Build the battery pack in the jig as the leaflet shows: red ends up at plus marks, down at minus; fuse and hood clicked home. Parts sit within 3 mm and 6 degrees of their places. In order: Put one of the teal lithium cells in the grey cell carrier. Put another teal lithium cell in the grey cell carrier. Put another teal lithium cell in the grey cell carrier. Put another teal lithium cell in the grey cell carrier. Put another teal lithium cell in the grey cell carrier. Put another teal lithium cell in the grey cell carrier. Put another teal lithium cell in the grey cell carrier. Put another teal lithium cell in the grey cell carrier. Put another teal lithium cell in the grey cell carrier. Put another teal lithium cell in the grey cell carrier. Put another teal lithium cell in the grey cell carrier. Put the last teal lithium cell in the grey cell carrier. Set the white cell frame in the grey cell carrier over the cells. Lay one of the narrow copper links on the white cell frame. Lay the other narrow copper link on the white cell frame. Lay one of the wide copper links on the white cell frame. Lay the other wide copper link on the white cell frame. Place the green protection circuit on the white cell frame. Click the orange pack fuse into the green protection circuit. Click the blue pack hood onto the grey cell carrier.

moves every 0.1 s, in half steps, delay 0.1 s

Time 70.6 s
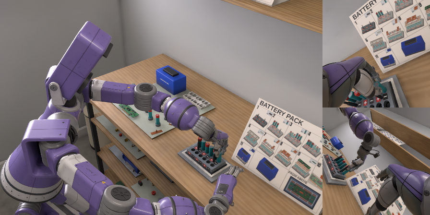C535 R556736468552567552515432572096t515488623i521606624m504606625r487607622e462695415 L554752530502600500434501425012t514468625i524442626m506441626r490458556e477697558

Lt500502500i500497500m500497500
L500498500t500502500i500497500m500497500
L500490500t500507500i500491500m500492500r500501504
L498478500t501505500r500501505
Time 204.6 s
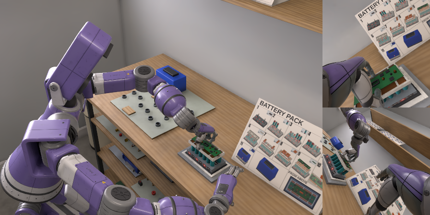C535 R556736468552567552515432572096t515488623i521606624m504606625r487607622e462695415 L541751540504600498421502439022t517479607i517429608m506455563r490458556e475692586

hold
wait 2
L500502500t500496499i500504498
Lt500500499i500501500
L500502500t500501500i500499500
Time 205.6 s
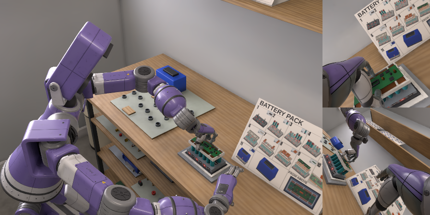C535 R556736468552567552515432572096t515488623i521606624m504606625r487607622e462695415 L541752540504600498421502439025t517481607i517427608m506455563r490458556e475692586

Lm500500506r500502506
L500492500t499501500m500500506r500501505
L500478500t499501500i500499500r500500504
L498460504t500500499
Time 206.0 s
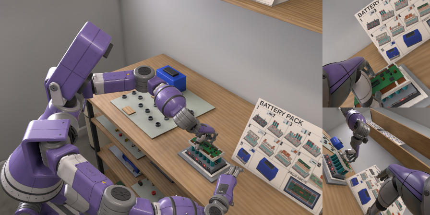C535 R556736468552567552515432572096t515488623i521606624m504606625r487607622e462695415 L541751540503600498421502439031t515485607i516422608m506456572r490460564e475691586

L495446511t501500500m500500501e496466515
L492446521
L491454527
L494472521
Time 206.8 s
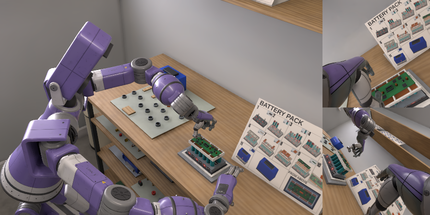C535 R556736468552567552515432572096t515488623i521606624m504606625r487607622e462695415 L539738544504600498421502439031t516485607i516421608m506456574r490460566e473685592

Lt500501503i499497505
Lt502508512i498489514
Lt500518515i499480515
Lt497523511i501479508
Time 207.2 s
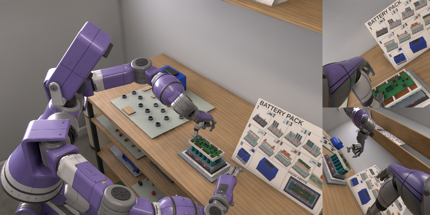C535 R556736468552567552515432572096t515488623i521606624m504606625r487607622e462695415 L539738544504600498421502439047t517494620i514407622m506456574r490460566e473685592

Lt499517504
Lt499509500i501495500
Lt500503499
hold
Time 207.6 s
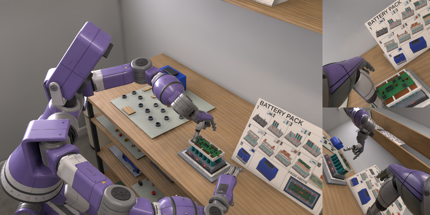C535 R556736468552567552515432572096t515488623i521606624m504606625r487607622e462695415 L539739544504600498421502439071t515511623i515394624m506456574r490460566e473685592

hold
L494486515t500493501i500503501
L487474532500498500500t500487502i500508502
L479478561500492500500t500484501i500512501
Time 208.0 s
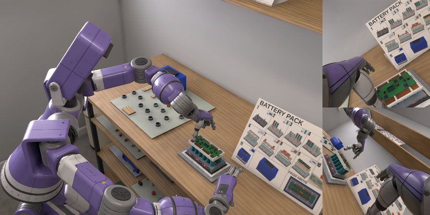C535 R556736468552567552515432572096t515488623i521606624m504606625r487607622e462695415 L538736547504600498421502439063t515505624i515398625m506456574r490460566e472683595

L469490584500486502500t500487500i500514500e471490562
L465502597500482502500t500490500i500511500e463492569
L465508601500480502500t500489500i500512500
L463516601500480502500t500486500i500513500
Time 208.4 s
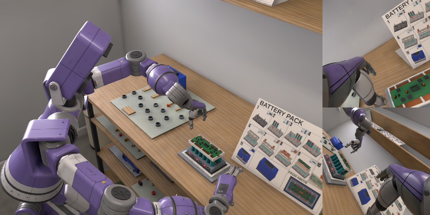C535 R556736468552567552515432572096t515488623i521606624m504606625r487607622e462695415 L532735563503600499427501431041t515491624i515413625m506456574r490460566e467682605

L463516603500478502500t500488500i500512500
L465518601500480502500t500491500i500512500
L463520601500480502500t500501500i500502500e446506558
L463520599502480502500t500496499i500506499m500500499r500500499e449504550
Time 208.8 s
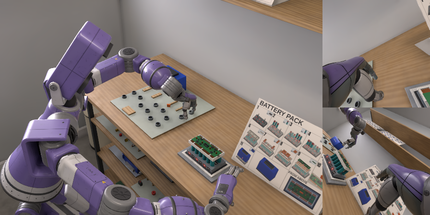C535 R556736468552567552515432572096t515488623i521606624m504606625r487607622e462695415 L523739587503600499440501420020t515478625i515429625m506456574r490460566e454685622

L465520599502480502500t500497500i500504500m500500501r500500501e445506548
L465520601500480502500t500496500r500500501e445510544
L463522603500478502500t500497500i500502500m500500501r500500501e444510541
L463522599500478502500t500492498i500508498m500500498r500500498e446510536
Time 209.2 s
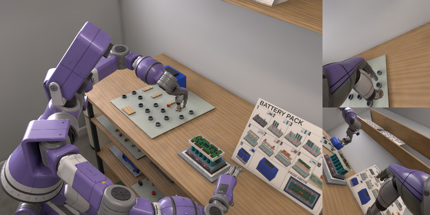C535 R556736468552567552515432572096t515488623i521606624m504606625r487607622e462695415 L517743605502600499450500413015t515474624i516432625m506456574r490460566e445686629

L465522597500480502500t500498500i500502500m500501500r500500499e445508532
L465526599500480502500t500502501i500498501m500500501e449510528
L465526599500480502500t500504501m500500501r500500501e450508524
L465532597502480502500i499498500
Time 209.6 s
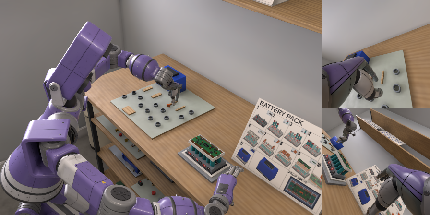C535 R556737468552568552516432572096t515488623i521606624m504606625r487607622e462695415 L508749628500600499465499406013t515473625i516433626m506457574r490460565e431689637

L468532594502482500500
L469542582
L477542563500496500500
L486540538
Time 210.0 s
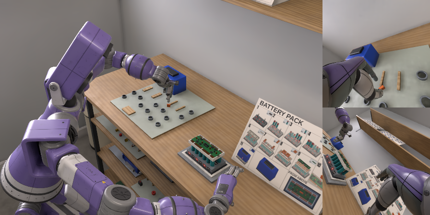C535 R556736468552567552515432572096t515488623i521606624m504606625r487607622e462695415 L502757645500600500473500404014t515474624i515433625m506457574r490460566e424691640

L496532515
L498518502
hold
hold
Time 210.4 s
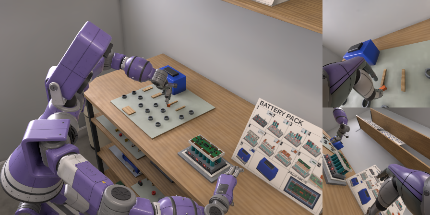C535 R556736468552567552515432572096t515488623i521606624m504606625r487607622e462695415 L501761647500600500473500404014t515474624i515433625m506457574r490460566e423692640

L502512498t500496500i500503500
L504526496502498500500t500494500i500505500
L504528496
L502522498t500495500i501505500
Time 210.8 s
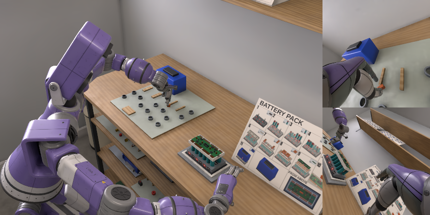C535 R556736468552567552515432572096t515488623i521606624m504606625r487607622e462695415 L501764647500600501474501403008t515469624i515436625m506457574r490460566e424693640

L500514500t500496500i501505500
L500508500t500496500i501505500
Lt499495500i500505500
Lt500495500i501506500
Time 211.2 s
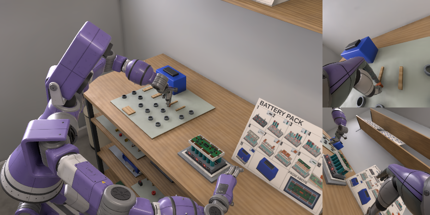C535 R556736468552567552515432572096t515488623i521606624m504606625r487607622e462695415 L502766647500600501475501403000t515464625i516441626m506457574r490460566e425694640

Lt500495500i501507500
Lt500495498i501508497
Lt502484493i503519492m500500498r500500498
Lt504473487i506529485m500500497r500500497
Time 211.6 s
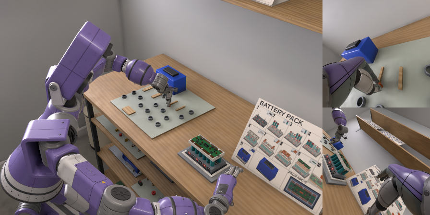C535 R556736468552567552515432572096t515488623i521606624m504606625r487607622e462695415 L502766647500600501475501403000t515462624i516444626m506457574r490460565e425694640

Lt504470485i506530484m500500497r500500497
Lm500500497r500500497
Lm500500497r500500497
L500504498i506530484m500500497r500500497
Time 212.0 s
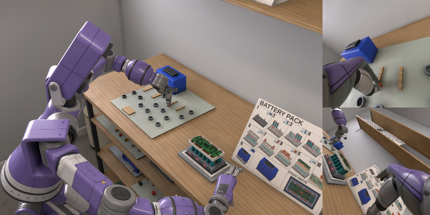C535 R556736468552567552515432572096t515488623i521606624m504606625r487607622e462695415 L502766647500600501475501403000t514460624i516444626m506456570r490460561e425694640

L499488494m500500497r500500497
L502468486e496484502
L514452462500504498500t507472486m500500497r500499498e512480497
L525450433500508500500
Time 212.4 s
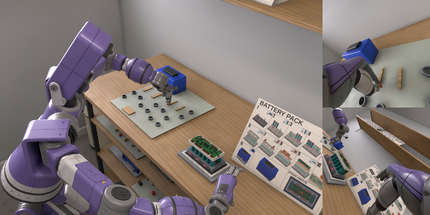C535 R556736468552567552515432572096t515488623i521606624m504606625r487607622e462695415 L502762645500600501474501403000t512460623i516444626m506456567r490460558e425693640

L532456410500514500500t509472486m500500497r500499498
L535464399502520500500
L538464393502522498500
L540468391502522498500m500499499r500498499e557488471
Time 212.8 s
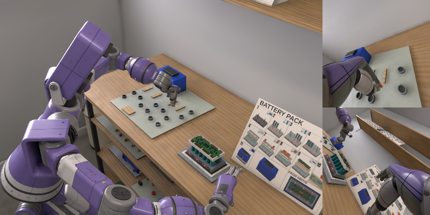C535 R556736468552567552515432572096t515488623i521606624m504606625r487607622e462695415 L509753626501600502463502407000t513460623i516444626m506456564r490458556e432691637

L540472391502522500500e562484465
L538474391502522500500e562486461
L538474391502522500500e560490457
L538476391502522498500t509471486e561490451
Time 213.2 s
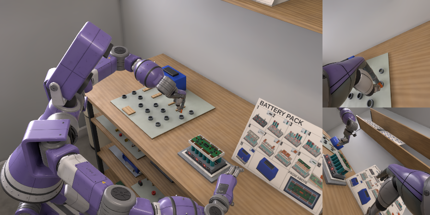C535 R556736468552567552515432572096t515488623i521606624m504606625r487607622e462695415 L517747604503600503449504414000t513460623i516444626m506455563r490456555e444688630

L538476393502522498500e560490445
L538476393502522498500e560492441
L538478393502522498500e557488435
L538478393502522498500
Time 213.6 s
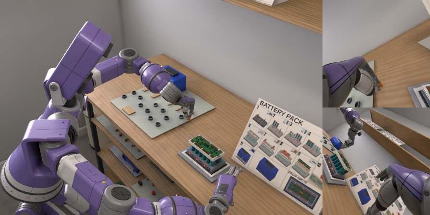C535 R556737468552567552516432572096t515488623i521606624m504606625r487607622e462695415 L525742581504600504436506423000t515460624i516444626m506455563r490456555e457686619

L540476389502522498500
L538484391502522500500
L538486391502522498500e542494423
L536492393502520498500e537492419
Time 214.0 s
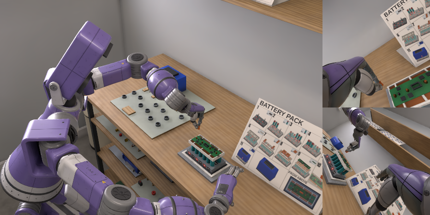C535 R556736468552567552516432572096t515488623i521606624m504606625r487607622e462695415 L534738558506600505425508434000t519460624i516444626m506455563r490456555e468685604

L532506408502514498500t501471486e531502422
L527516422500508498500e524512431
L515528458e513518458
L506530485t499471486
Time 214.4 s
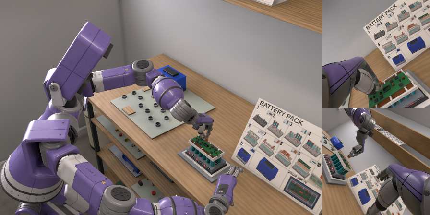C535 R556736468552567552516432572096t515488623i521606624m504606625r487607622e462695415 L540741540507600506420509441000t520460624i516444626m506455563r490456555e475686586

L500522500
hold
L500500500
hold
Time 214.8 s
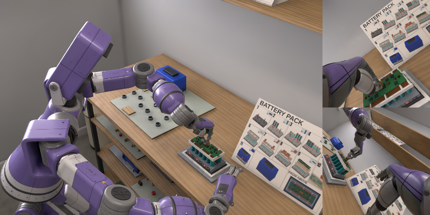C535 R556736468552567552515432572096t515488623i521606624m504606625r487607622e462695415 L540743540507600505420509441000t519460624i516444626m506455563r490456555e475687585

L500500500500502500500
L500500502502512502500t499471486
L500498502502522502500
L500496502502526504500
L498498500502526504500
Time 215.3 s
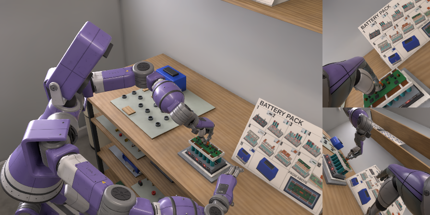C535 R556736468552567552515432572096t515488623i521606624m504606625r487607622e462695415 L540743540507600506414509450000t517460624i516444626m506455563r490456555e474687588

L498498500502518502500
L500500500
hold
hold
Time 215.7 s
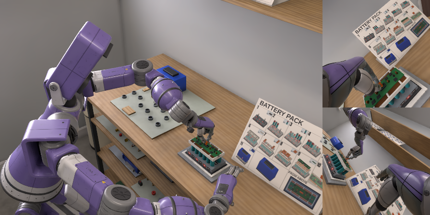C535 R556736468552567552515432572096t515488623i521606624m504606625r487607622e462695415 L540743540506600506409508459000t514460624i516444626m506455563r490456555e474687590

L500500498496488496500
L502502496493480495500
L502502496495484494500t510472486
hold
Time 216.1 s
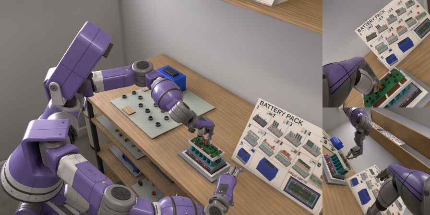C535 R556736468552567552515432572096t515488623i521606624m504606625r487607622e462695415 L540743539508600504413509451000t507459623i517446625m506455563r490456555e474688589

Lt515472487i505527485
hold
Lt517474488i504524487
Lt517477490i503521489
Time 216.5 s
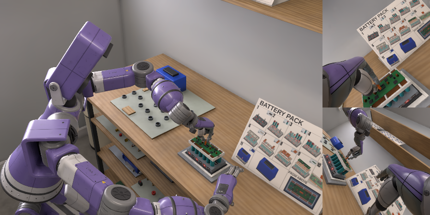C535 R556736468552567552515432572096t515488623i521606624m504606625r487607622e462695415 L540743539509600504414510450000t506459622i517447625m506455563r490456555e474688589

Lt518479491i503519491
Lt518480492i502518492
Lt517481492i502517492
Lt510480492i503517492
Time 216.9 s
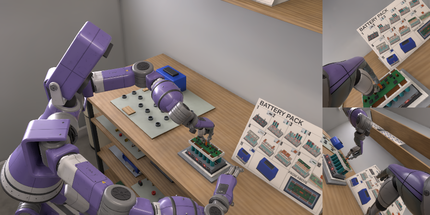C535 R556736468552567552515432572096t515488623i521606624m504606625r487607622e462695415 L540743539509600504414510450000t517462624i517445626m506455563r490456555e474688589

Lt502481493
Lt497483493
Lt497483494
hold
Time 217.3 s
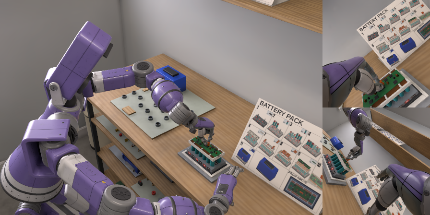C535 R556736468552567552515432572096t515488623i521606624m504606625r487607622e462695415 L540743539509600504414510450000t521461624i519444626m506455563r490456555e474688589

hold
L500498500507504511500t502483493i500517493
L502498502512508521500e507484475
L500498502510506517500t503482493
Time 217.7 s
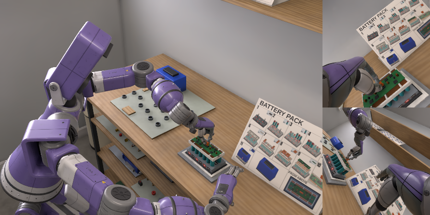C535 R556736468552567552515432572096t515488623i521606624m504606625r487607622e462695415 L540743539506600506413508451000t518462624i518444625m506455563r490456555e475687588

L498500504i503516494
Lt500483494i503517494
hold
hold
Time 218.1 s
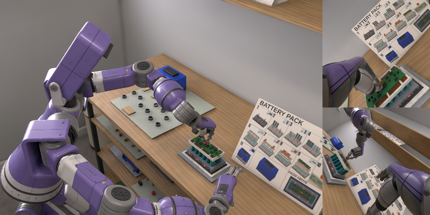C535 R556736468552567552515432572096t515488623i521606624m504606625r487607622e462695415 L540743540499599510411504454000t519460624i516443626m506455563r490456555e475686586

hold
L500502498498506496500
L500502498495512494500t499484494i503518493
hold
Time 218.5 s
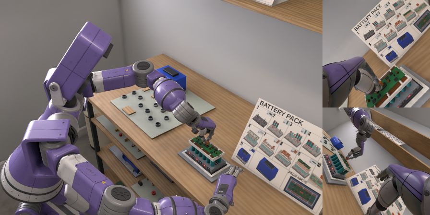C535 R556736468552567552515432572096t515488623i521606624m504606625r487607622e462695415 L540743540500600509411505455000t519460624i516443626m506455563r490456555e475686587

hold
hold
L502500498
L502500496
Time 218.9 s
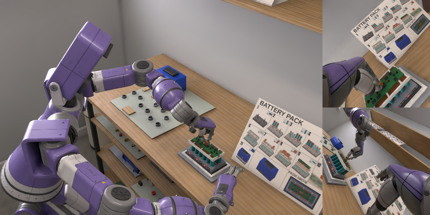C535 R556736468552567552515432572096t515488623i521606624m504606625r487607622e462695415 L540743540502600508409505458000t518461624i516443626m506455563r490456555e475686588

hold
L500502500
L500506502t499484493
L500506500
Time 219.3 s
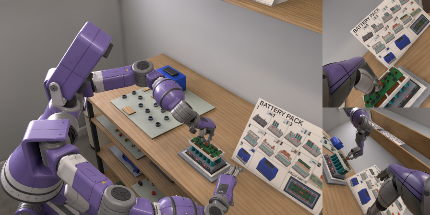C535 R556736468552567552515432572096t515488623i521606624m504606625r487607622e462695415 L540743539502600508409505458000t518461624i516443626m506455563r490456555e475686588

L500506500
L500506500
hold
hold
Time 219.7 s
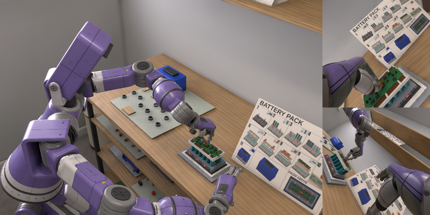C535 R556736468552567552515432572096t515488623i521606624m504606625r487607622e462695415 L540744539502600508409505458000t516460624i516443626m506455563r490456555e475687588

hold
hold
L500498500500494496500t502479491i505523489
L500498500497486494500t502478491i505525488
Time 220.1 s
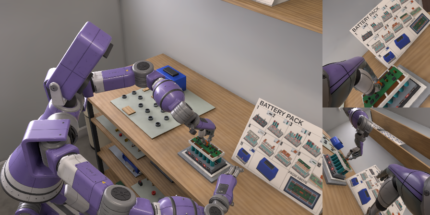C535 R556736468552567552515432572096t515488623i521606624m504606625r487607622e462695415 L540744539503600508410506457000t516460624i516445626m506455563r490456555e475687588

L498498498497482492500t502477490
L498500500499482492500
L500500500500488496500
hold
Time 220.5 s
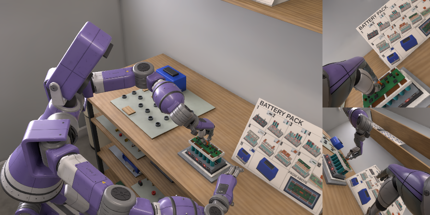C535 R556736468552567552515432572096t515488623i521606624m504606625r487607622e462695415 L540744539507600507416509447000t516460624i516445625m506455563r490456555e475688586

L500500500
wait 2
L500500500502496500500t503473487i506528485
L500502500502494500500i506529484
hold
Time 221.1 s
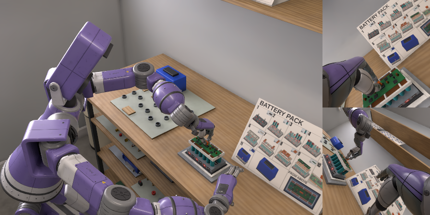C535 R556736468552567552515432572096t515488623i521606624m504606625r487607622e462695415 L540744539506599508417510445000t516460624i516445625m506455563r490456555e476688585

L500500500500498500500t503472486
hold
hold
L500502500
L500504500500498500500
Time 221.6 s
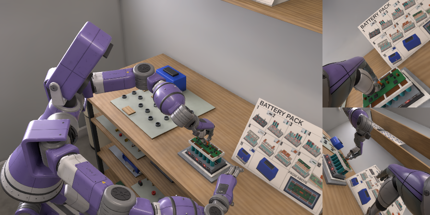C535 R556736468552567552515432572096t515488623i521606624m504606625r487607622e462695415 L540744539506599508418510444000t516459624i516445625m506455563r490456555e476688585

L500508500
L500508500t503473487
L500512500
L500516500
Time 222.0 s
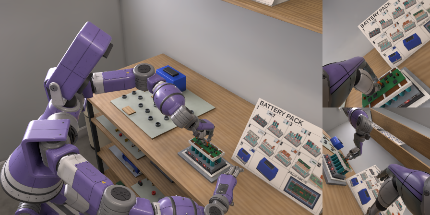C535 R556736468552567552515432572096t515488623i521606624m504606625r487607622e462695415 L540745539506599508418510443000t515459623i516445625m506455563r490456555e476689584

L500520500500500502500
L500522500
L500522500e500504498
L500522500e500502498
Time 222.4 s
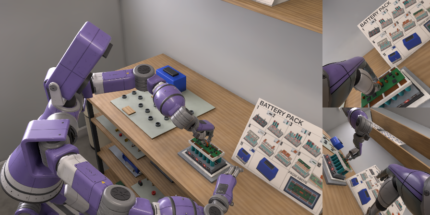C535 R556736468552567552515432572096t515488623i521606624m504606625r487607622e462695415 L540746539506599508418510443000t515459623i516445625m506455563r490456555e476689584

hold
hold
L500512502t503479491i505523489
L500506502t501493497i501508497
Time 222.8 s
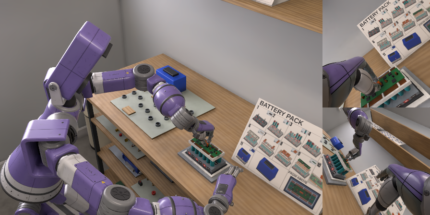C535 R556736468552567552515432572096t515488623i521606624m504606625r487607622e462695415 L540746539507599508418510443000t515459623i516445625m506455563r490456555e476689584

L500502502t500501500i500499500
L500498502t500501500i500499500
Lt500501500i500499500
L502498500t500502500i500499500
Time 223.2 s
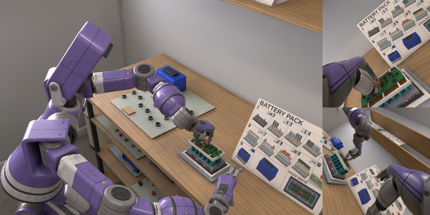C535 R556736468552567552515432572096t515488623i521606624m504606625r487607622e462695415 L540746539506600508418509443000t515461624i516442626m506455563r490456555e476688584

Lt500506500i499495499m500500502r500501502
L500498498t500508500i499494499r500501505
L500490500m500501507r500501505
L500478500498500500500t500503501i500498501m500501504r500501505
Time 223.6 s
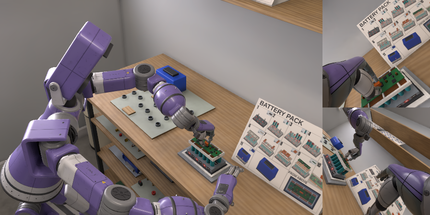C535 R556736468552567552515432572096t515488623i521606624m504606625r487607622e462695415 L540746539506600508418509443007t515468624i515437625m507455565r490458559e476688584

L502472504491498505500m500502505r500501505
L507472505485494510500i500501500m500501504r500501504
L517484512489496509500r500501503
L524494515494498505500m500500502
